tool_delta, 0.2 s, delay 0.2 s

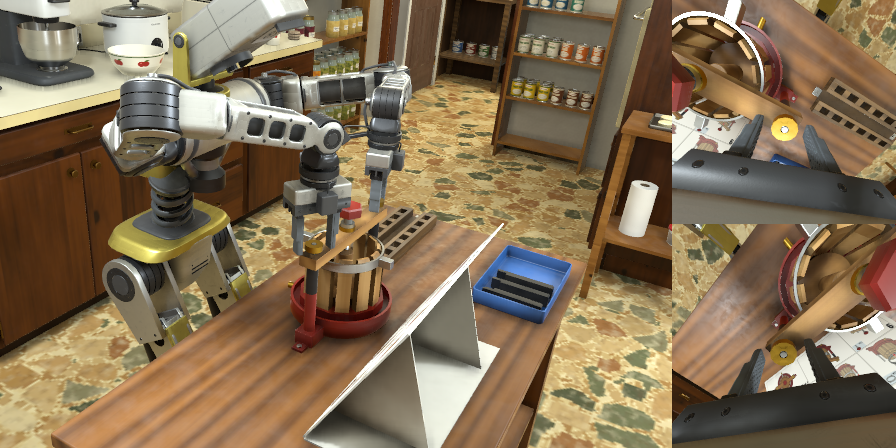R -1 551 1048, 0 100 0, 87 0 50, 56. L 125 551 1264, 0 100 0, 25 0 97, 56. Base. Camera 764, 3 44 90, 100 -7 0

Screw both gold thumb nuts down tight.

R500500500500500387500 L500500500500500388500 B500500500
